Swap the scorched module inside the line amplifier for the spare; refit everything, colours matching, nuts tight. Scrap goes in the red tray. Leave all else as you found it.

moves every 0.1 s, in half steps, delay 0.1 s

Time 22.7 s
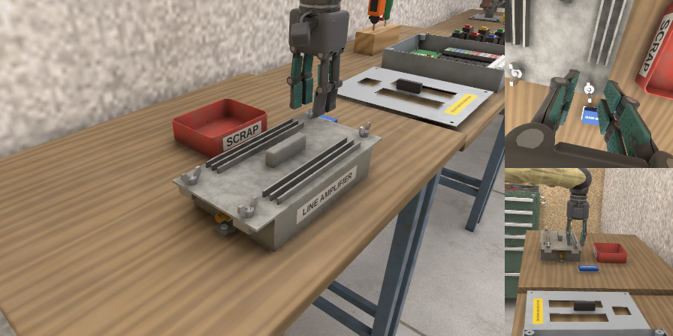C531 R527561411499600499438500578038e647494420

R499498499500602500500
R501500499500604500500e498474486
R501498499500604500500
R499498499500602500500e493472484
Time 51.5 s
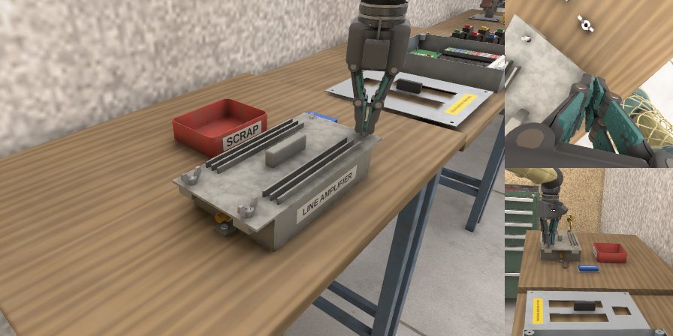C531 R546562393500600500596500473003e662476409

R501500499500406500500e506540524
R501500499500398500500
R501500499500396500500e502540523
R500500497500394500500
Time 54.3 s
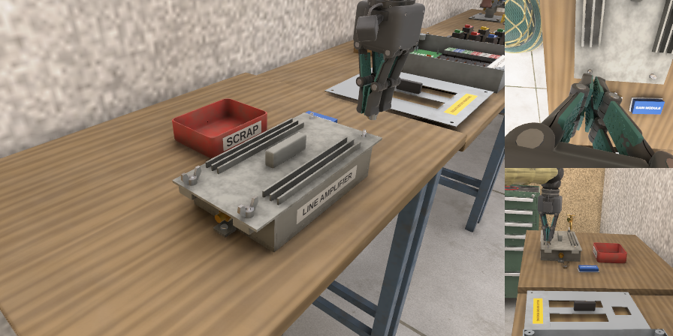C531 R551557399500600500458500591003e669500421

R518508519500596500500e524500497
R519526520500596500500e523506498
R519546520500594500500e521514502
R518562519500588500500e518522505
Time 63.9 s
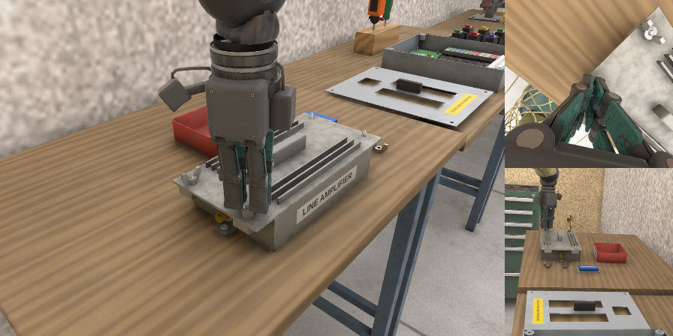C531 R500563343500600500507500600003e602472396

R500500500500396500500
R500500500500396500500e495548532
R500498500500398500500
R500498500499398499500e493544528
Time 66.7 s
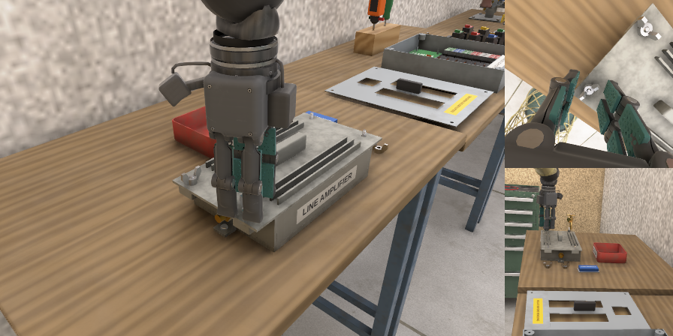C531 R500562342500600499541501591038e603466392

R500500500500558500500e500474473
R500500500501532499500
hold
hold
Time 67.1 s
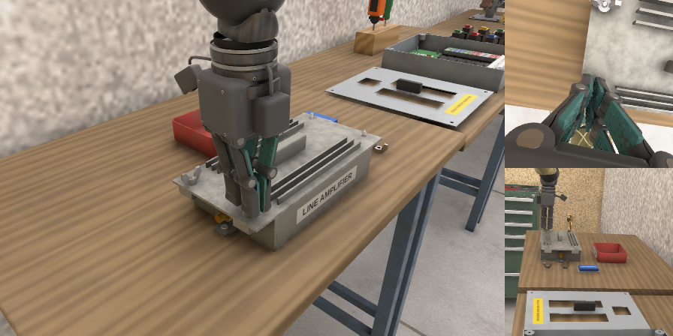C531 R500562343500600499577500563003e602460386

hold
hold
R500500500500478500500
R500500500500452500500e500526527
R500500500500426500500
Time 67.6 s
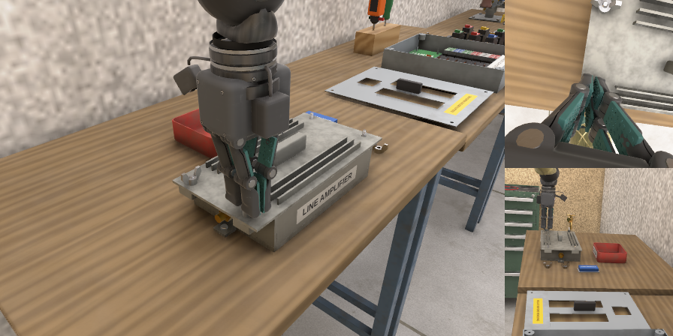C531 R500562343500600500573500568003e602461386

R500500500499406501500e500546544
R500500500500398500500e497552547
R500500500500398500500
R500500500500396500500e496548537
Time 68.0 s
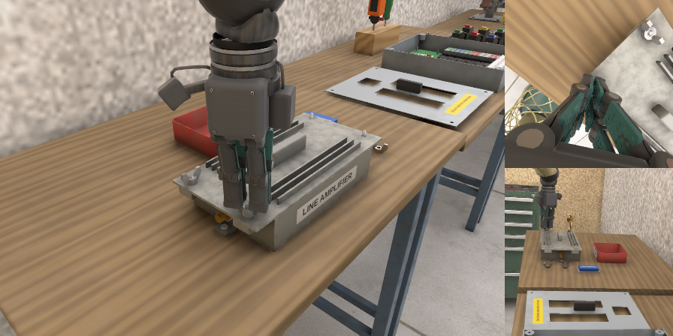C531 R500562343500600500506500600003e602472397

R500500500500396500500
R500500500499398499500e495546532
R500500500500398500500
R500500500500398500500e493542525
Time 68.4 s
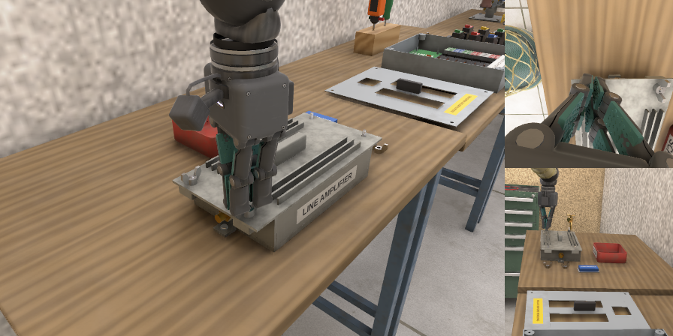C531 R500562343500600500434500575003e601482404

R500500500500396500500
R500500500500396500500e496540523
R500500500500398500500
R499500501500398500500e492538518
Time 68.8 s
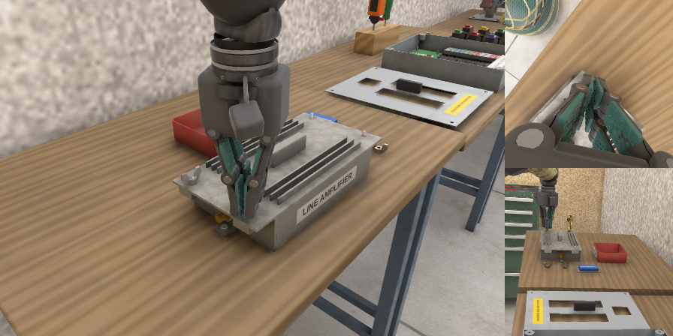C531 R500562343500600500400500507003e600490408

R499500501500400500500
R499500501500418500500e494528511
R499500501500444500532
R497498500500490500500
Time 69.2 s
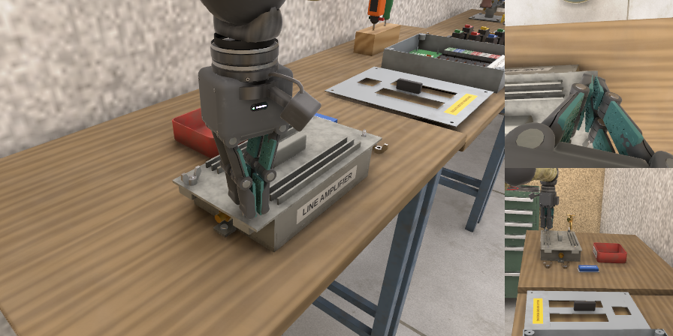C531 R500562343500600500415500447003e599495411

R499498499500536500500e500490494
R500496497500572500500
R501496499500592500500e506468486
R501496499500600500500
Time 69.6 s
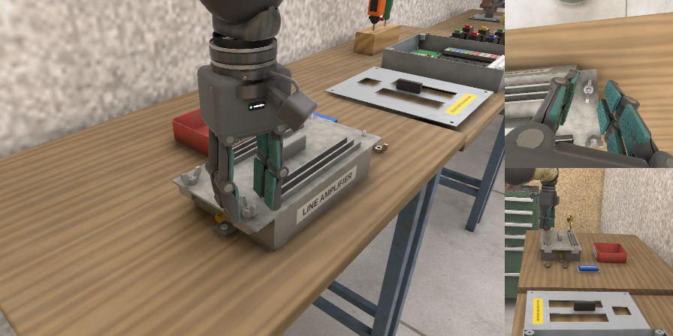C531 R500562343500600500406500465038e599494410

R501498499500604500500e506464483
R499498499500604500500
R499500499500604500500e505464479
R500500500500602500500
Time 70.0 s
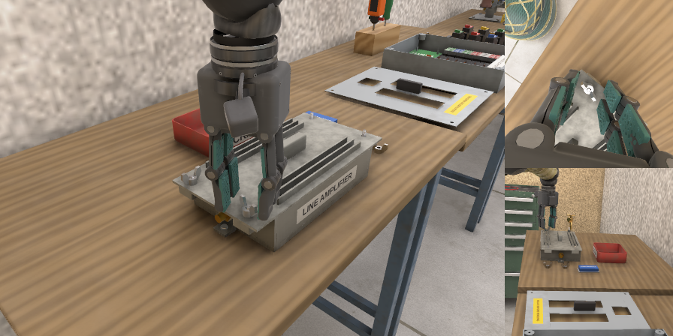C531 R500561343500600499413500549038e601483405

R500498500500602500500e508460476
R500498500500602500500
R500500497500604500500e505458470
R501498499500602500500
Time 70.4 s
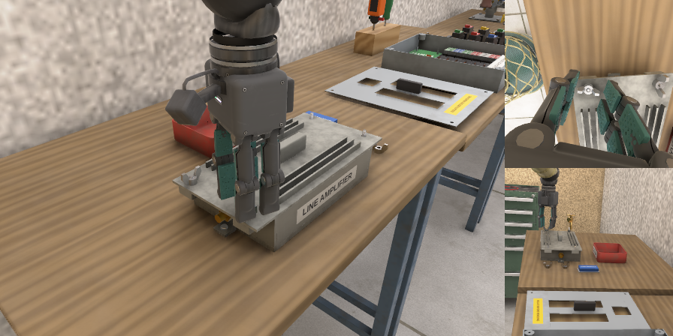C531 R500561343500600499464501593038e602476400

R500500500500602500500e504456466
R500500500500604500500
R500504500500598500462e501456460
R500502500500582500500
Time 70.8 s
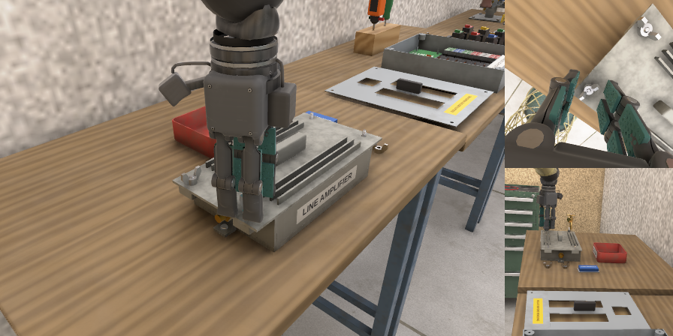C531 R500562343500600499540501591038e603466392

R500502500500554500500e499478476
R500500500501508499500
R500500500501464499500
R500500500500430500500e500536535
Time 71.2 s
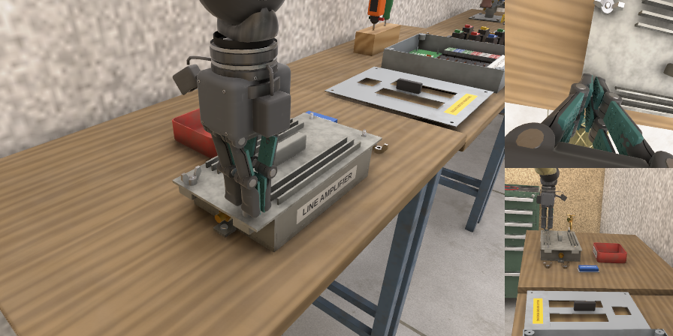C531 R500562343500600500569500572003e602462388

R500500500499406501500
R500500500500398500500e497550544
R500500500500398500500
R500500500500396500500e496548537
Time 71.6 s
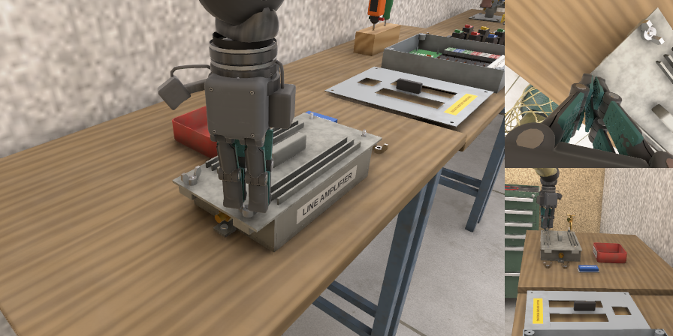C531 R500562343500600500507500600003e602473397

R500500500500396500500
R500500500500398500500e495546532
R500500500500398500500
R500500500500396500500e495542527
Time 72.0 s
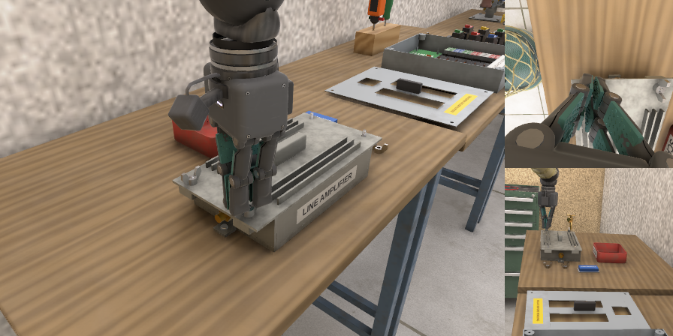C531 R500562343500600500442500582003e601480402

R500500500500398500500
R500500500500396500500e495540521
R500500500500396500500
R499500501500396500500e492538518
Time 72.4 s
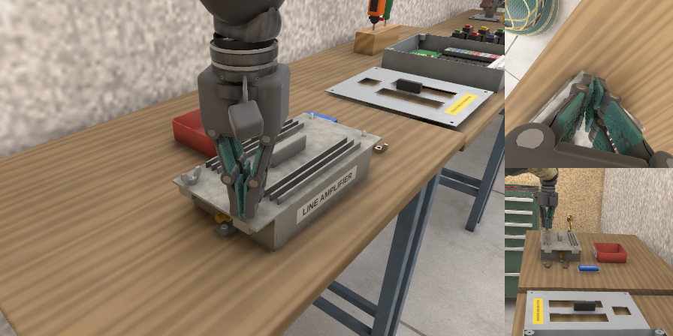C531 R500562343500600500400500506003e600490408

R499500501500402500500
R499500501500418500500e495530513
R499498501500446500532
R499498501500490500500
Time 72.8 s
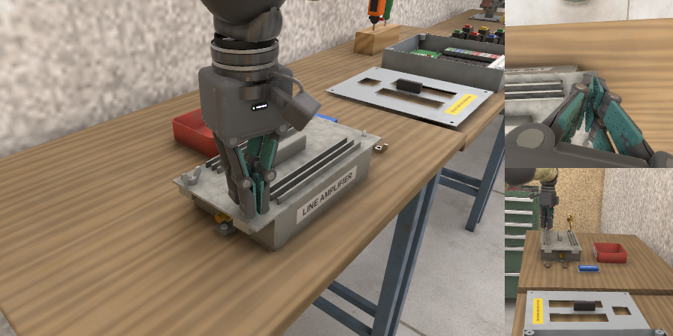C531 R500562343500600500418500443003e599497411

R499498499500534500500
R500496497500570500500e503478492
R500496497500592500500
R500498500500604500500e508466485
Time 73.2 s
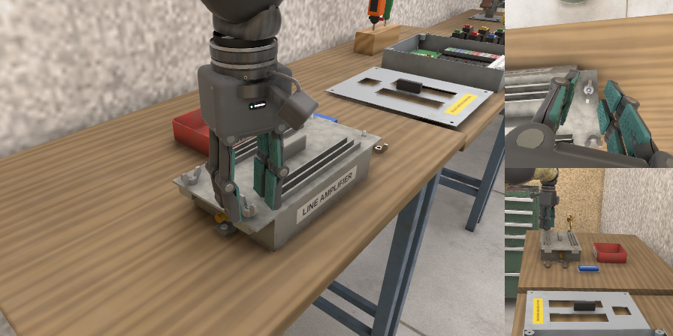C531 R500561343500600500404500473038e599492409

R500498500500604500500
R499498499500604500500e508464482
R501498499500602500500
R500500500500602500500e506462478
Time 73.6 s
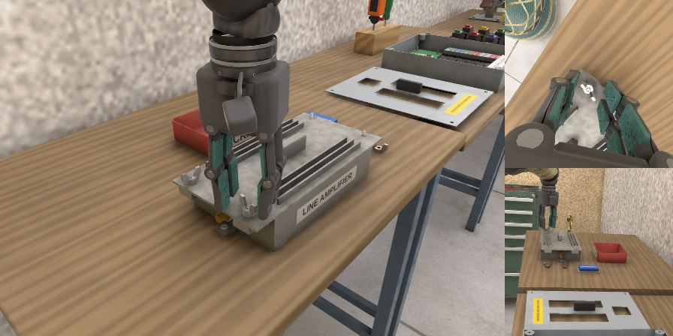C531 R500561343500600499409500541038e600486406

R500498500500604500500
R500498500500602500500e505460473
R500498497500602500500e505460473
R500500500500604500500e504458469
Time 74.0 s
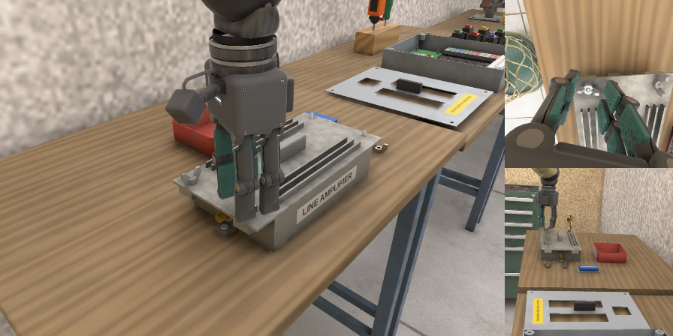C531 R500561343500600499473501596038e602475399

R500500500500604500500e505454465
R500502497500604500500e504454461
R500502500500598500462
R500502500500580500500e500462465
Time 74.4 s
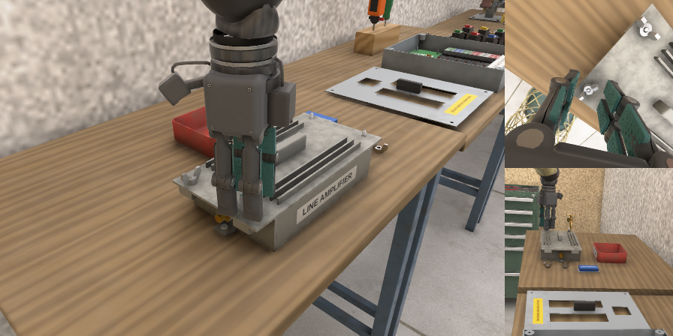C531 R500562343500600499541501591038e603467393

R500500500501558501500
R500502500500532500500e500488486
R500500500501510499500
hold
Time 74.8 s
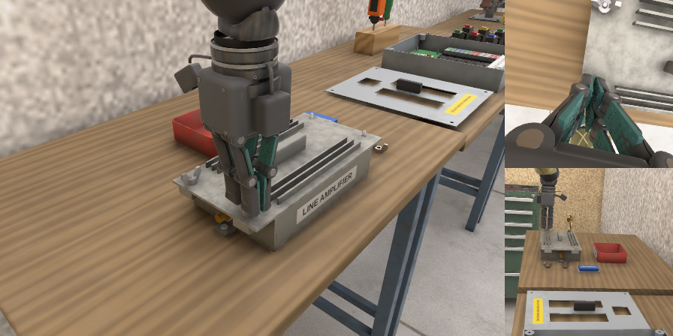C531 R500562343500600499577501564003e603461387

hold
R500500500500478500500
R500500500500452500500e499524525
R500500500500426500500
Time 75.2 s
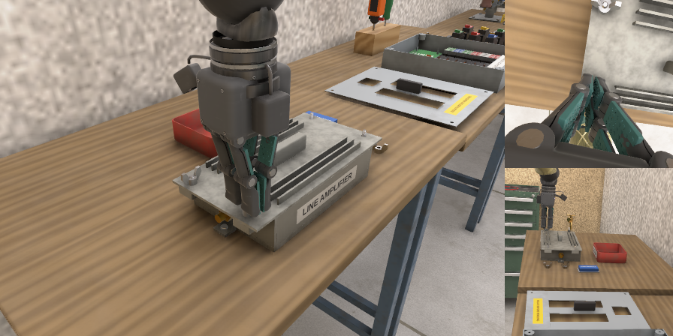C531 R500562343500600500569500572003e603463389

R500500500500408500500e497546544
R500500500500398500500
R500500500499396501500e497550541
R500500500500398500500e496550537
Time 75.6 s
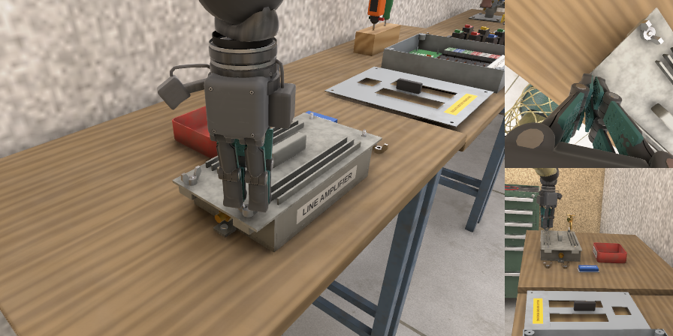C531 R500562343500600500506500600003e602473398

R500500500500398500500
R500500500500398500500e495544530
R500500500500396500500
R500500500499396499500e493542525
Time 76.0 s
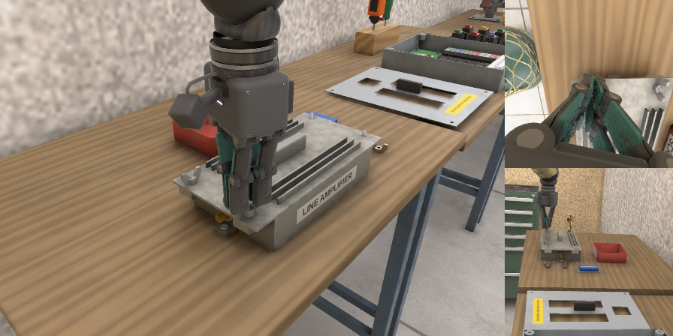C531 R500562343500600500434500575003e601482404

R499500501500398500500
R499500501500396500500e494540522
R499500501500396500500
R499500501500398500500e495538518
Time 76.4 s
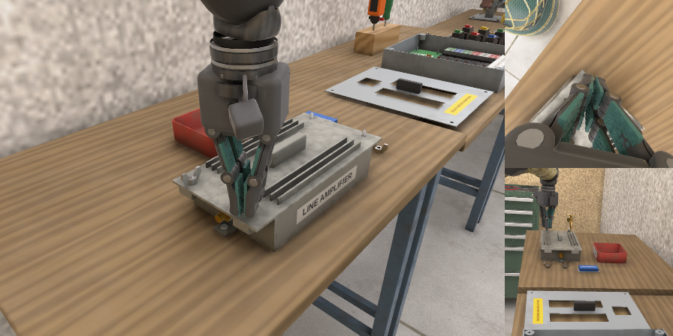C531 R500562343500600500400500506003e599491408

R499500501500402500500
R499500501500418500500e495530513
R499500501500444500532
R499498501500490500500
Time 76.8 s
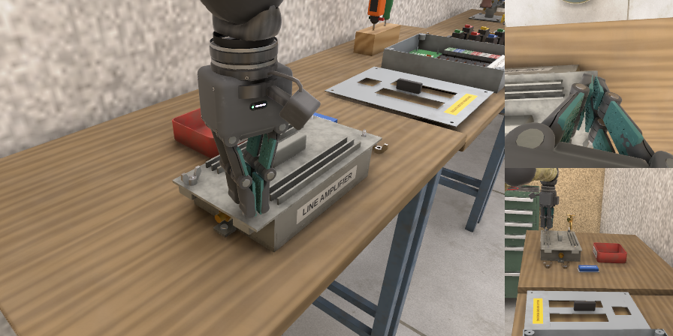C531 R500562343500600500417500444004e598497411

R499498499500534500500
R500496497500570500500e506476492
R500496497500594500500e506472489
R500496500500602500500
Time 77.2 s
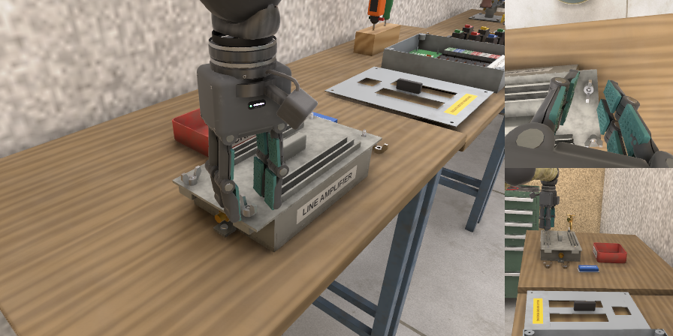C531 R500561343500600500404500473038e599492409

R500498500500602500500e509464483
R500498497501602501500e506468483
R501500499500604500500
R500500500500604500500e506460478
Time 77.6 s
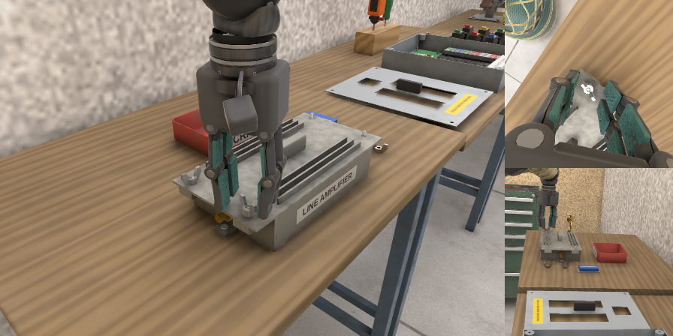C531 R500561343500600499413500549038e601484405

R500498500500602500500
R500498500500602500500e505460473
R499498499500602500500
R499500499500604500500e504458469
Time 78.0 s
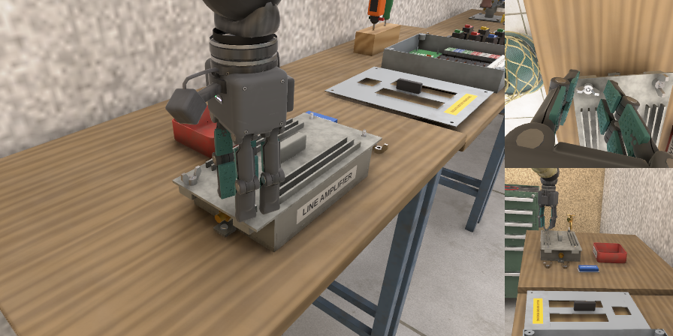C531 R500561343500600499473501596038e602475399

R499498499500604500500
R501500499500602500500e504456463
R501502499500598500462
R500504500500580500500e501464466
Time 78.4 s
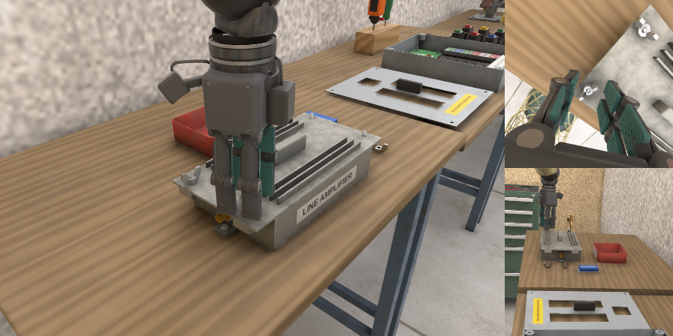C531 R500561343500600499549501587038e603465391

R500502500500554500500
R500500500500510500500
R500498500501464501500e498520518
R500498500500428500500
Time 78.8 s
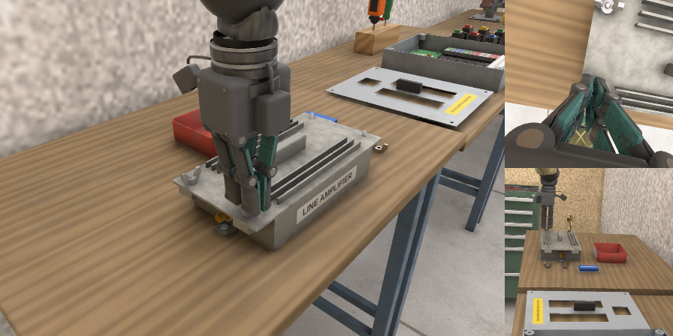C531 R500562343500600499569501572003e603464390

R500498500500406500500e497544541
R500498500501398501500e497548541
R500498500500398500500
R500498500500398500500e496546534
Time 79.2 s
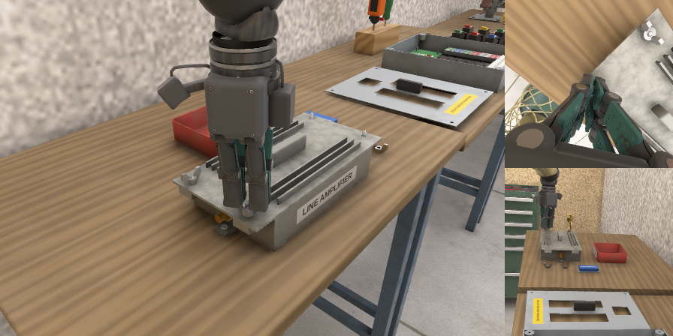C531 R500562343500600500506500600003e602473398

R500498500500396500500
R500498500500398500500e496544531
R500498500500398500500
R500498500500398500500e496540525
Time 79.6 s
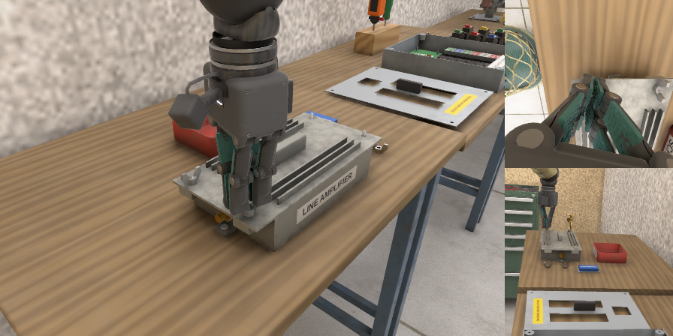C531 R500562343500600500434500576003e601483404

R499498501500396500500
R499498501500398500500e495540521
R499498501500398500500
R499498501500398500500e495536518
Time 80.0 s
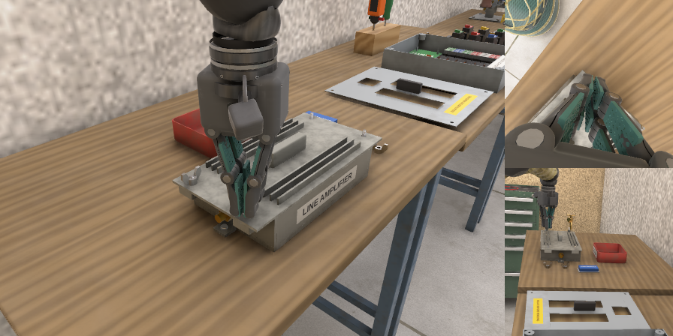C531 R500562343500600500400500506003e599491409

R499498501500400500500
R499498501500418500500e497528514
R499498501500446500532
R499498501499490501500
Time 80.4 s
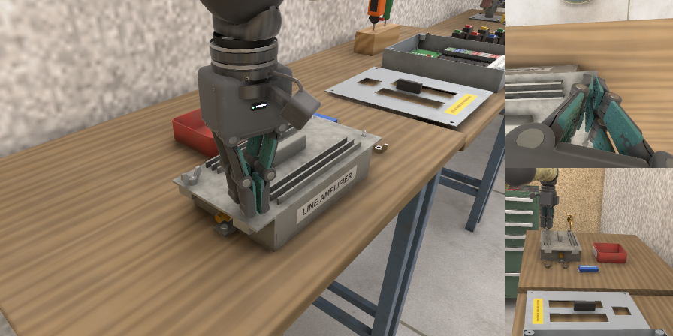C531 R500562343500600500418500443003e598497411

R497496500499536501500
R500496497500572500500e503476489
R500496497501592499500
R500498500500602500500e506466483
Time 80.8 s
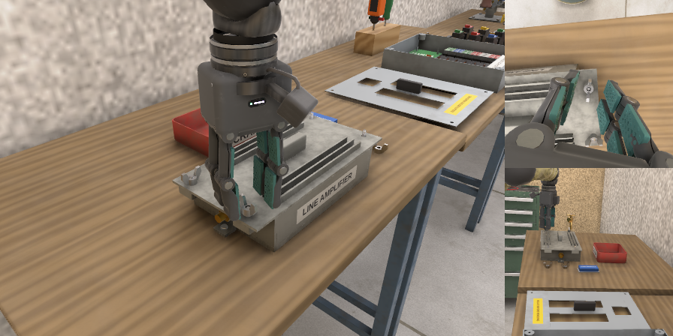C531 R500561343500600499404500474038e599492409

R500498500500604500500
R500498500500602500500e506466483
R500498497500602500500
R501500499500602500500e508462479
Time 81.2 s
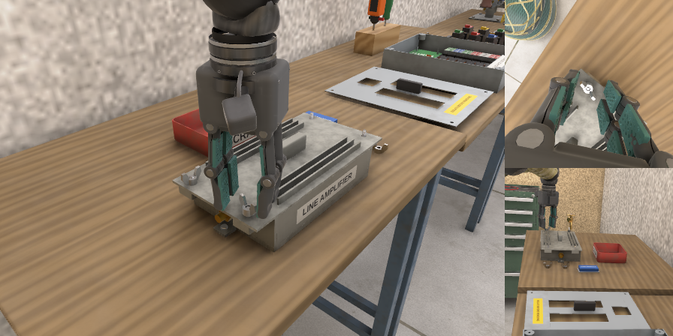C531 R499561343500600499413500549038e601484405

R500498500500602500500
R500500500500604500500e507460475
R501500499500604500500e505462473
R500500500500604500500
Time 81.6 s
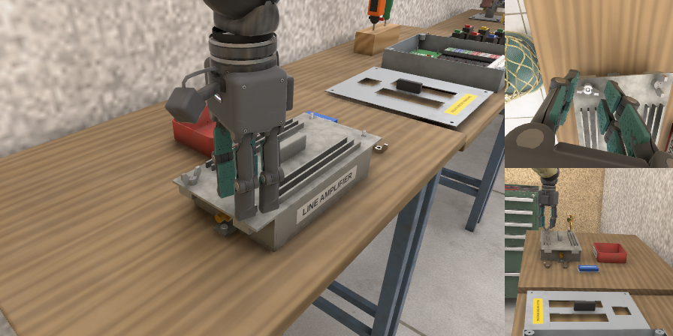C531 R500561343500600499464501593038e602477401

R500498500500602500500e504456466
R500500497500602500500
R500502500500598500462e501456460
R500502500500580500500e500466467
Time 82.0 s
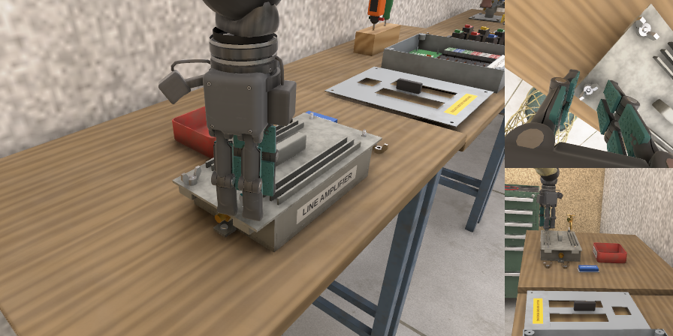C531 R500561343500600499549501587038e603465391

R500502500500558500500
R500500500500530500500
R500498500
hold
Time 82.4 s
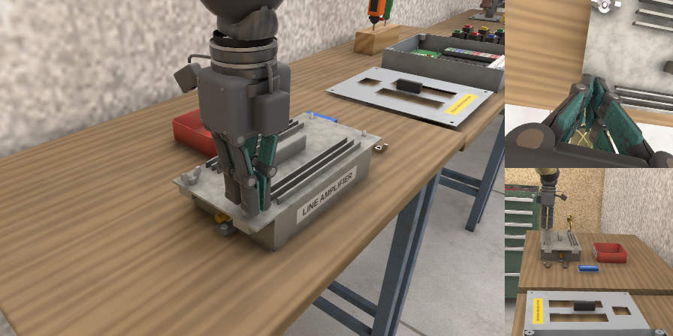C531 R500562343500600499577501564003e603461387

hold
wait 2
R500498500500482500500e500512511
R500498500501460501500
R500498500500436500500e498532530
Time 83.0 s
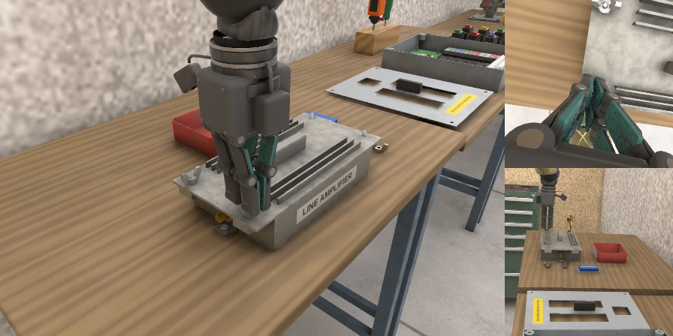C531 R500562343500600499573501568003e603462388

R500498500500418500500e496542537
R500498500501412501500
R500498500500412500500e496542534
R500498500500410500500
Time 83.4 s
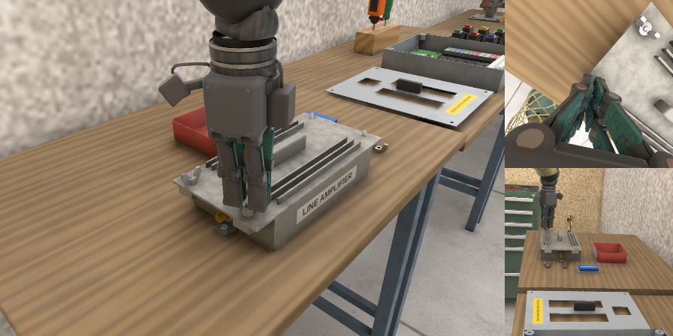C531 R500562343500600499517500599003e602472397

R500498500500410500500e496540531
R500498500500410500500
R500498500500410500500e498538527
R499498501500410500500
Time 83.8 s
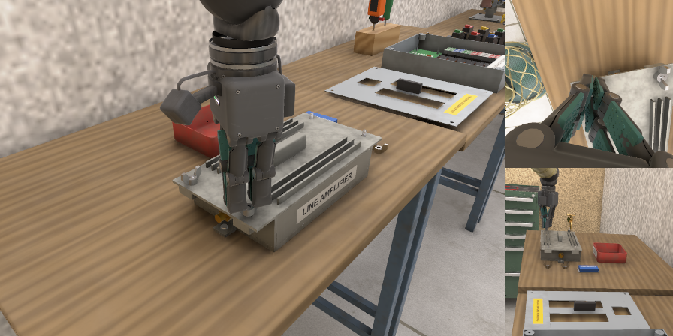C531 R500562343500600499451500587003e601481403

R499498501500412500500e496534520
R499494501500430500500
R500494503500450500500
R499496501501474501500
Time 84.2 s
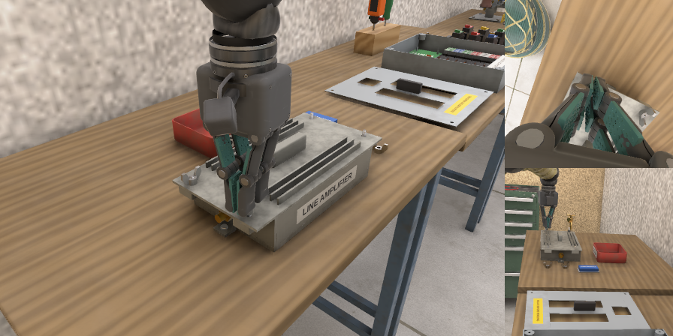C531 R500561343500600499411501545003e600486406

R500498500501492501500
hold
hold
R499488501e500500500
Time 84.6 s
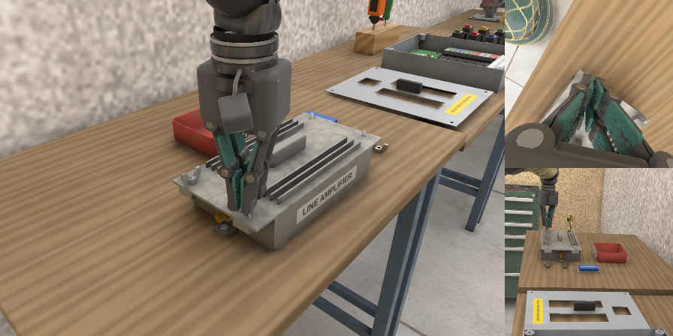C531 R500561343499600499407500538003e601486406

R499478499501506499500e500494497
R496480496500518500500
R493488490500534500500
R488492487500560500500e489472477
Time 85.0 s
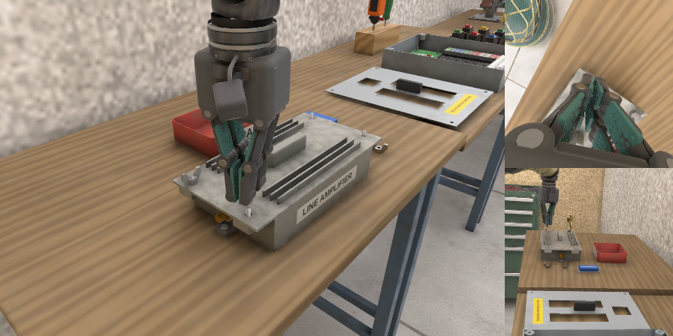C531 R499557342500600499411500546003e600484405

R484496482500580500500e485466470
R481500480500590500500e483462464
R481500480500592500500e484458460
R480504478500592500500e483460458
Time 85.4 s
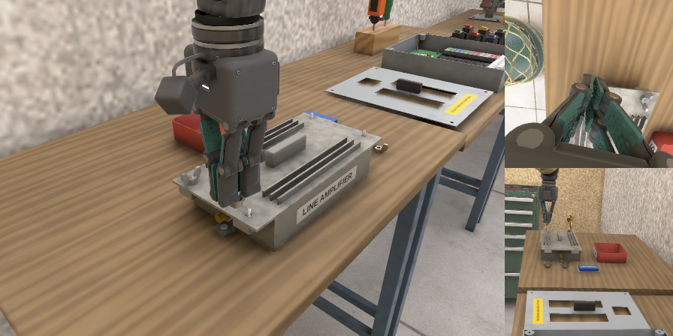C531 R495557339500600499454500589003e597476397

R481512480500592500500e480462455
R479528481500594500500e476466457
R479544481501592501500e470470457
R482562481501584501500e465480456
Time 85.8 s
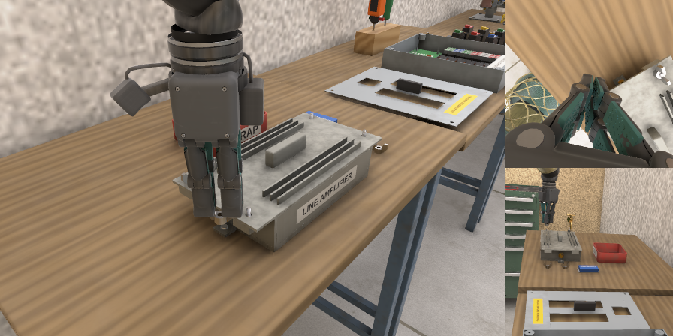C531 R491561334500600499523501597003e591468387

R485570484499574501500e465488462
R490562490499552501500e470496473
R495544494500528500500e479502487
R497524497500512500500
